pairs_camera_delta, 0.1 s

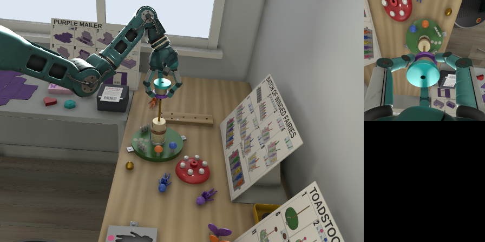R -70 -102 1075, -10 81 58, -92 -29 25, 50, tips 0 -32 152, 30 17 152, -29 17 152. Base. Camera 785, 10 -81 -58

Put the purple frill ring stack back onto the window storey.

position x=+0 y=+10 z=+7 rotation rx=+0.3 ry=+0.2 rz=-0.2 grip=-15 thumb thumb_x=+0 thumb_y=+15 thumb_z=-5 index index_x=-19 index_y=-12 index_z=-8 middle middle_x=+20 middle_y=-12 middle_z=-9 | base forward=+0 left=+0 turn_left=+0.0
